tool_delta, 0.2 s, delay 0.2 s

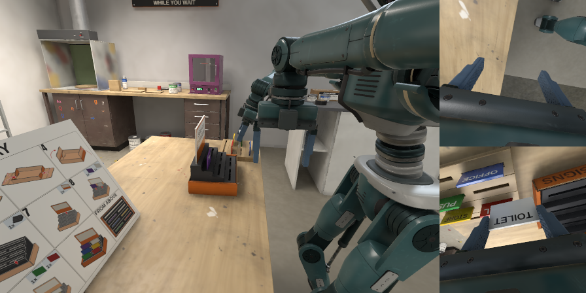R 92 285 890, -34 94 4, -12 0 -99, 79. L 137 193 441, 1 100 0, 99 -1 -15, 94. Base. Camera 399, 1 36 93, 100 -2 0

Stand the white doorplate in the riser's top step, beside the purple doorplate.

R442586483499500497490 L500500500 B500500500
